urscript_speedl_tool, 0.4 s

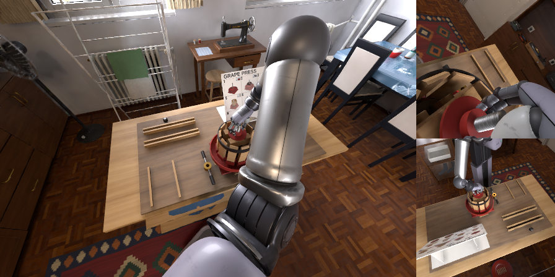R 128 484 406, 0 100 1, -88 1 -47, 31, tips 12 18 104, 20 61 105, 5 61 105, -9 36 47. Base. Head -46 53. Camera 684, 0 80 60, 100 0 0

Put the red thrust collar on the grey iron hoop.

speedl(in_tool([0.000, -0.001, -0.017, 0.00, 0.00, 0.00]), a=5)
rq_move(141)
set_thumb([-0.002, -0.044, 0.008])
set_index([0.002, 0.028, 0.005])
set_middle([0.000, 0.024, 0.007])
set_ring([0.000, 0.000, 0.000])
set_base([0.000, 0.000, 0.000])
set_head([0.00, 0.00])
